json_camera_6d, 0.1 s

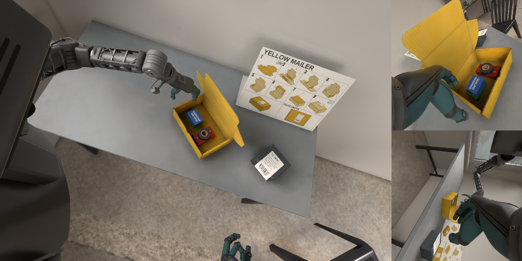R 149 367 667, 51 -44 73, -75 -65 13, 33, tips 15 23 124, 24 71 125, 6 71 125, -10 40 66. L -51 -140 881, -9 34 93, -100 -2 -9, 70, tips 15 -4 125, 24 -90 126, 6 -90 126, -10 -40 66. Base. Camera 913, 14 -34 -93
{"right": {"position": [0.149, 0.367, 0.667], "rotation": [-0.423, 0.615, 0.666, -0.747, -0.653, 0.128], "gripper": 0.033, "thumb": [0.015, 0.023, 0.124], "index": [0.024, 0.071, 0.125], "middle": [0.006, 0.071, 0.125], "ring": [-0.010, 0.040, 0.066]}, "left": {"position": [-0.051, -0.140, 0.881], "rotation": [0.013, 0.939, -0.345, -0.996, -0.020, -0.092], "gripper": 0.070, "thumb": [0.015, -0.004, 0.125], "index": [0.024, -0.090, 0.126], "middle": [0.006, -0.090, 0.126], "ring": [-0.010, -0.040, 0.066]}, "base": [0.000, 0.000, 0.000]}

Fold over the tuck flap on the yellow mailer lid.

{"right": {"position": [0.147, 0.346, 0.668], "rotation": [-0.478, 0.610, 0.632, -0.688, -0.707, 0.163], "gripper": 0.033, "thumb": [0.015, 0.023, 0.124], "index": [0.024, 0.071, 0.125], "middle": [0.006, 0.070, 0.125], "ring": [-0.010, 0.041, 0.066]}, "left": {"position": [-0.051, -0.139, 0.884], "rotation": [-0.082, 0.931, -0.356, -0.992, -0.110, -0.059], "gripper": 0.058, "thumb": [0.015, -0.013, 0.125], "index": [0.024, -0.080, 0.126], "middle": [0.006, -0.079, 0.126], "ring": [-0.010, -0.040, 0.066]}, "base": [0.000, 0.000, 0.000]}
